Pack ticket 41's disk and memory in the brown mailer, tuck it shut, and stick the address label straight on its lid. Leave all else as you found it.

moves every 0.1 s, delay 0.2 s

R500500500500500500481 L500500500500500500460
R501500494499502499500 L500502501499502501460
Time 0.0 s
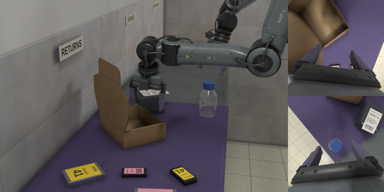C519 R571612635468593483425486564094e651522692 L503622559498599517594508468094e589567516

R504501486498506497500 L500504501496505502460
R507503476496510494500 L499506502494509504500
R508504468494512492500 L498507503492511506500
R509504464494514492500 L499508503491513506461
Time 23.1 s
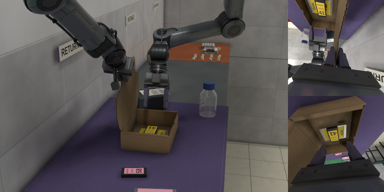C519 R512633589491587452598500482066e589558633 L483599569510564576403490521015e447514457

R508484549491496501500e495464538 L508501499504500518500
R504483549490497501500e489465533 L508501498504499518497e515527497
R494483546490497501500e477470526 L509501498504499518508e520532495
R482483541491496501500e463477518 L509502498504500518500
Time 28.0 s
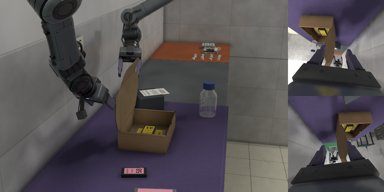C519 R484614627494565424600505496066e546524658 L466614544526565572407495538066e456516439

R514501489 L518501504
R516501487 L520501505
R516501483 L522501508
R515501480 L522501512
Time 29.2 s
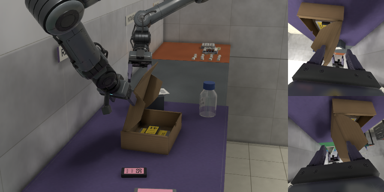C519 R495614610494565425600505496066e563529662 L484615555526565571408495538067e455523446

hold
R501499502501499504503 L500499501501503503500
R503498506502497507522 L498498499501507506500
R505497512504496510500 L498498498502511509503
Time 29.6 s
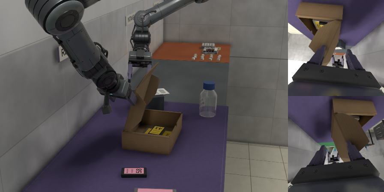C519 R495614609494565424600505497066e563529662 L483615555526565571408495538066e455523446

R504496515505494511500 L497498496502513511522
R503497514504489507500 L495498494500515509500
R498498511503486502500 L493498494499516506500
R496499509503485499500 L491499495498517503500
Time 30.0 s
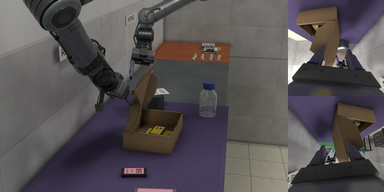C519 R497613613490568428598518504066e568526664 L482614554528567569416483551066e453520447

R498501508503484497526 L493501494496517499506
R501501507502484496500e459489490 L494501494495517498500e486488524
R504502506502484497500e463486491 L495501494495518499500
R508503505503484497500e469485491 L499501494496518499500
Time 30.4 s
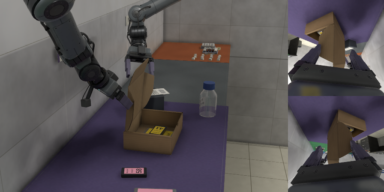C519 R496613618506571430595518527094e555523662 L479613552541570558432481571094e449516452

R510503503503485498500e474487492 L502502493496517499500
R509502502502488498500e481490493 L502502493497514500500
R507502502502491498500e487492494 L501501496498511500500
Re492495497 L501501497
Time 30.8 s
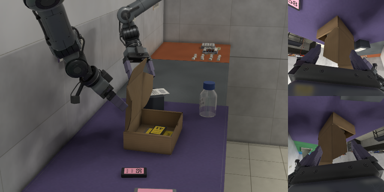C519 R499614620525573436586513549094e541517659 L479614548556573540454487588094e444512464

R501500500 L501500499499502500500
R501500500500499500500
hold
hold
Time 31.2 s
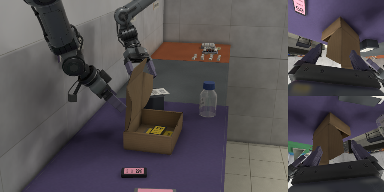C519 R501614620532573440582511556094e537515657 L479614547560573533463489592094e443511468

hold
R500501493499498497500e488498492 L506501505499501497500
R500501486499495494500e475496484 L511501509498502495500
R499500484499493494500e471496480 L512501511498502494500
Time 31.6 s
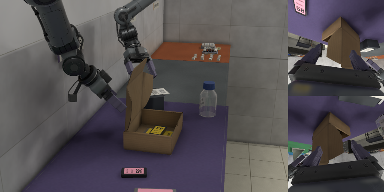C519 R501614620532573440582511557094e536515657 L479614547559574532463489592094e443511468

R500500485499494494500e474496480 L511501510498502494500
R500500486499496496500 L510500510499502496500
R500501488 L507500510
R503501489 L508500509
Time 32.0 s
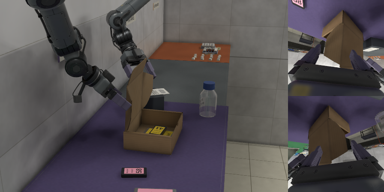C519 R501614614543569442577505563094e525513649 L484615551567569528465495594094e443514476

R506501489500501500500 L510501507500498500500
R505501489500506500500 L510501507500493500500
R503501488499512500500 L509501508501489500500
R502500487499513500500 L508500511501488500500
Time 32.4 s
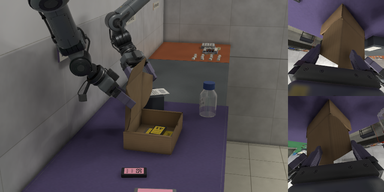C519 R502615609545568442577504564094e526514649 L488615555567568528465496594094e443516478

R500500484499510501500 L508500514501490500500
R497499481499506501500 L507499518501494500500
R496499479 L507498521502498500500
R496498480498499501500 L506498519503500500500
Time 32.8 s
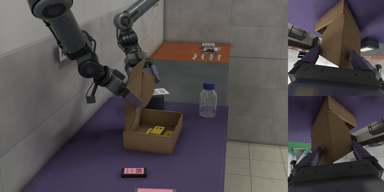C519 R503615604534568435587504550094e536517656 L491615558562569539450496586094e445519472

L506498517
R498499485
hold
hold
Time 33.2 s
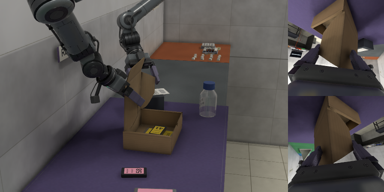C519 R503615602529569434590503543094e539518657 L492615561559569543443497582094e446521471

hold
R499498487494499499500 L505497511505502496500
R500497485490504496500 L506496513507497492500
R502497485487503496500 L508497512509498490500
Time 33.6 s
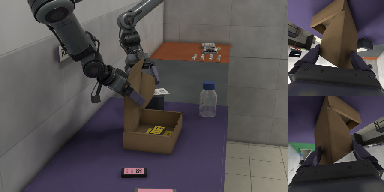C519 R503615602529569433591503542094e539518657 L492615562558569543442498582094e446521471

R502498489486501497500 L506498509511500491500
R501498490487499498500 L506498507511501492500
R502499491489498499500 L506499505509501494500
R501500493493498500500 L504499504506501497500
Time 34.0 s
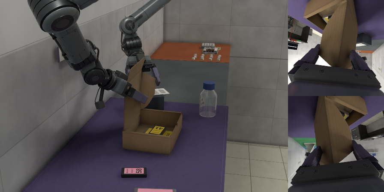C519 R503614597526555421594504534094e540522656 L494614566563555554437497577094e450526468

R501500496
hold
hold
R504503495500499505500 L505503501502502503500
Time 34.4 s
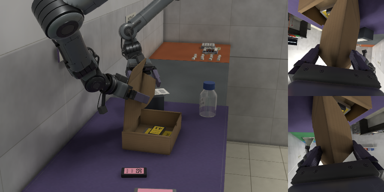C519 R503614595527546416594506533094e538525653 L496614567566547559436494577094e451529468

R508507493501499509500 L510506501504502508500
R514509492502498513500 L515509500505501512500
R515512493503498516500 L515512498505501515500e502501496
R515514494504499517500 L515513496504501517500
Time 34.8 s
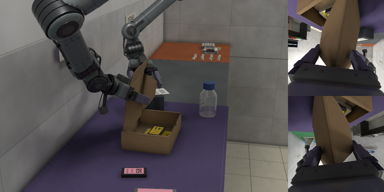C519 R505615594524549416594511533094e542525655 L497615567564549560437488577094e452530467

R514514494505499517500 L514514496504501517500
R514515495505499517500 L513514495504501517500
R513515495505499517500 L512515495504500517500
R512516496505499517500 L511515496504500517500
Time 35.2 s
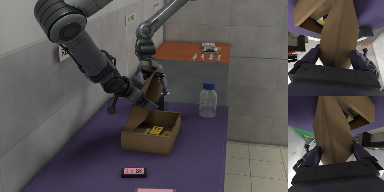C519 R511620592512558419588532535094e556526661 L504620566551558564443468575094e454532465

R512515498506500516500 L510515495503501517500
R510513504509499514500 L506512491500501517500
R509510511511499512500 L502510486497501516500
R509510516514499511500 L499510483494502516500e500500498
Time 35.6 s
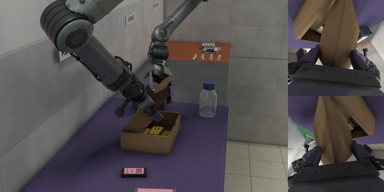C519 R516627590496565424577551539094e569527664 L509627564535565568454449573094e457536463

R510511520516498511500 L499511480492503517500e498499501
R508510515517496510500 L499509486493503518500
R506509509517496510500 L500508492493502517500
R504508503515498510500 L501507497494501516500
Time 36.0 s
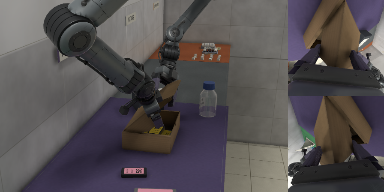C519 R519630594481573434567559546094e578525666 L510631559518574564467443575094e459538462

R504508501513499510500 L502506499495501516500
R502506499510499509500 L503505500496501513500
R502505499507499506500 L502503500497500509500
R501503499504500503500 L500502500499500505500
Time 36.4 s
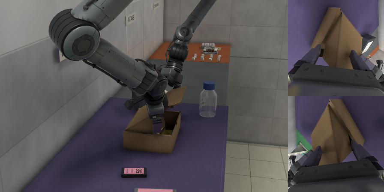C519 R521634597470582451556556561094e583524666 L510634557500582557484444581094e461542465

R501502499502500501500 L500501500500500502500
R500501499
hold
hold
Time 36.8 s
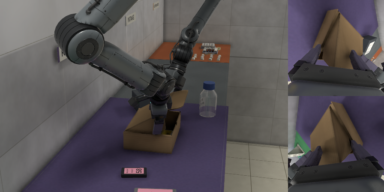C519 R521635596465583457553556564094e585525666 L510635557492583555489444582094e463544468

hold
L492493497499497497500
L484484497497494494500
L475473503496492491500
L471467512495490489500e484478496
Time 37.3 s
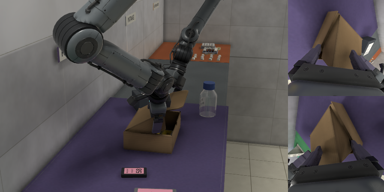C519 R521635596465583457552555565094e585525666 L508633556493584554485446583094e462543467

L473477525494489488500e487488516
L481492539494489487500e493501535
L491504545494489487500e500510545
L497511544494489488500
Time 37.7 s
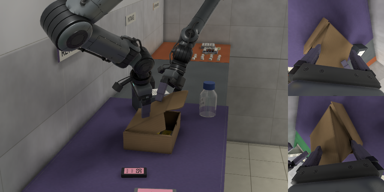C519 R521635596466583457552555565094e585525665 L497622564500588547464456582094e456536466

L502514539494488487500
R500499501 L505514533495488487500
R498495507 L505511520495489488500
R495488513500500500460 L505507510495489488500
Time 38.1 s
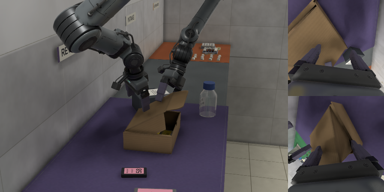C519 R521635596466583457552555565094e585525665 L496627583510591540442473577094e459541485

R486476514500500500460e499483508 L503504505495489488500
R480466512500499500460e496480509 L502503503494489488500
R482461510500498497500e496479509 L500504501494489488500
R492462507498497494500e496480508 L499505500495489488500
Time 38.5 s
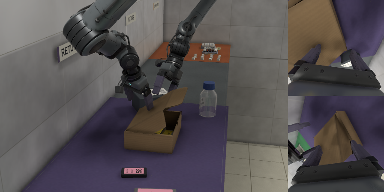C519 R517627601465583457552555565094e585521668 L497630587521591535427491567094e463545493

R508467501497496489460 L498505498495488487500
R523474497497494485460 L498506498495488487500
R529477495496493483460 L498506497495489488500
R530478495496493483462 L498507496495489488500
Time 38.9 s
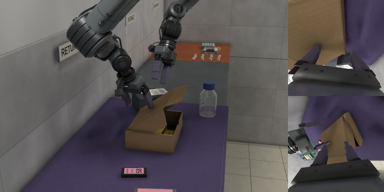C519 R516611603478586453555550566046e584512671 L497632587533589532416512553094e465547494

R529480493496493483500 L498507495495488488500
R529483488496493483500 L499507495495488489500
R528488481496493483500 L499507495495489489500
R527494475496493483500 L500507495495490488500
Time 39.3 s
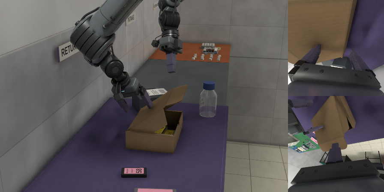C519 R529602601505585447560540569000e581508673 L496634585544584532413532536094e467548494

R524504466496494485500 L500505495496491491500
R519513459496495487500e463523487 L501504496497494494500
R516518455497495488500 L501502498498497497500
R512518458498496490500 L500501499
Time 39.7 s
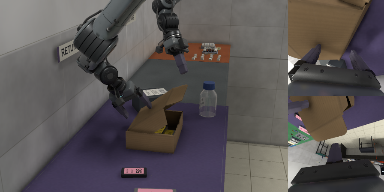C519 R540601588529578444561530573000e571512671 L496637583552579533415548521094e469550494

R510515466498497493500
R506510479499498496500
R503505490499499498500
R501501496
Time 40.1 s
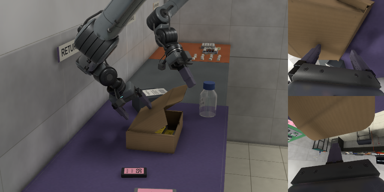C519 R545608572542571444561524576000e557523663 L496637582553578533415550519094e470551494

R500500499
R500500500500500500500
hold
R500500500
R499501500 L500500500500500500500
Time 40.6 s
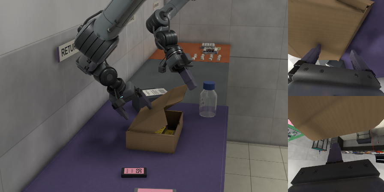C519 R546609570544570443561524576000e555525661 L496637582553578533415549519094e470551494

R498508502500501498500 L501502500499500497500
R497516503499501496500 L503503501499500494500
R495518503 L504504501498500491500
R494515502501499502500 L505505501497500489500
R496515502502498507500 L504504502498500490500
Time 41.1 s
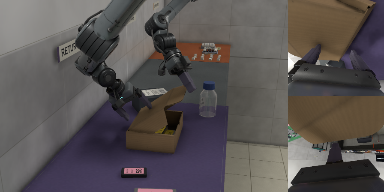C519 R545613571545568443562522575000e554527660 L496637582557576532418554519094e470550496

R495519502504497511500 L504503502499500493500
R495522501506495514500
R494524500507494516500
R491523501507494517500
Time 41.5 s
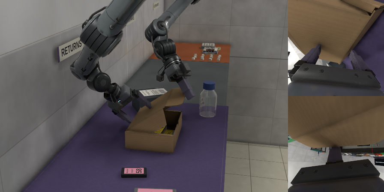C519 R544620571542573446558525578000e553529658 L497639583567568530427566517093e472549506

R490521502507494517500
R489519501507495518500 L505502499500500501500
R489517501507495518500e504503499 L506502499
R489515502506495518500e506502501 L506502499500500501500
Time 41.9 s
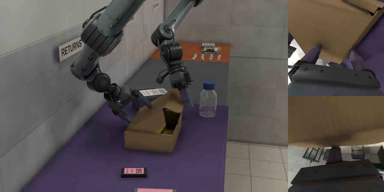C519 R543630572528586458543528586000e554532657 L497639583567568530427566517094e472549507

R487513504506496518500 L505502499
R487512506506497518500
R487510507506498518500
R489508507505498515500
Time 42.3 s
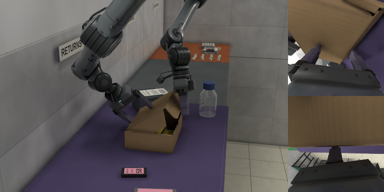C519 R539637573507594467529529591000e557533657 L498639583566569530425565517094e472550505

R492505505504499510500
R495503503502499506500
R498501502501500503500
hold
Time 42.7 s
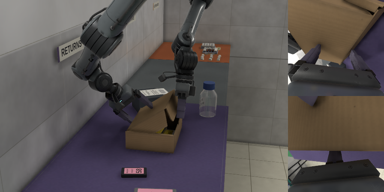C519 R534640575488596474520528594000e563535658 L498639583566569530426565517094e472550505

hold
R499504500 L501503499501500504500
R498507500 L499504499502500508500
R498505500 L499505498502500510500
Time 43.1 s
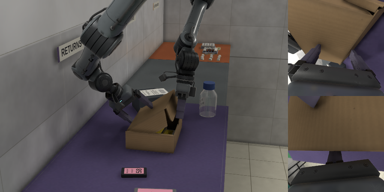C519 R534641575486596475519527594000e564535658 L498639583566569530426565517094e472550505

L500506498502500511500
L502508498502500512500
L503509497502500512500
L503509497502500512500
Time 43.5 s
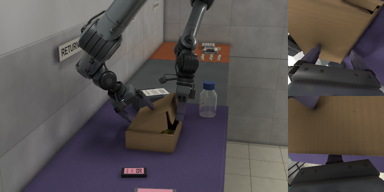C519 R534643576486596475519527594000e563536657 L498639583558575532419555519094e471551498

L504509498502500513500e501503485
L504509498503500515500
R499498500 L503507498504500516500
R505492501 L504510498503500516500
